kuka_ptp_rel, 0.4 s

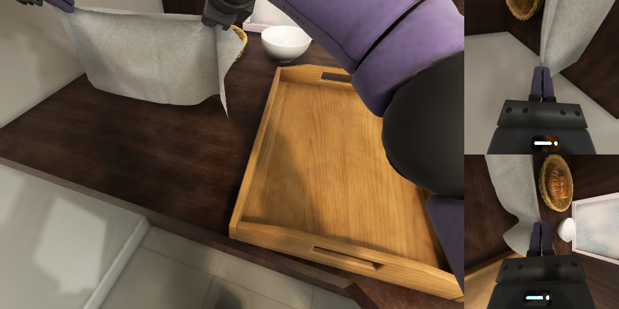R joints 109 -17 -73 41 -110 55 -44, 509 201 217, 60 54 -59, 69 2 72, 2. L joints 98 57 -36 43 -119 81 -109, 487 478 216, 71 7 -70, -69 -6 -72, 2. Torso joints 289. Camera 133 30 348, 62 22 -75, 34 -94 0

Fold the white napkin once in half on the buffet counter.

R: PTP_REL {A1 -0.46, A2 -0.27, A3 -1.84, A4 -1.55, A5 -3.35, A6 -5.79, A7 -1.59}
R: GRIP(4.6)
L: PTP_REL {A1 -0.30, A2 -1.47, A3 -0.24, A4 -0.60, A5 -1.41, A6 -5.29, A7 1.08}
L: GRIP(0.0)
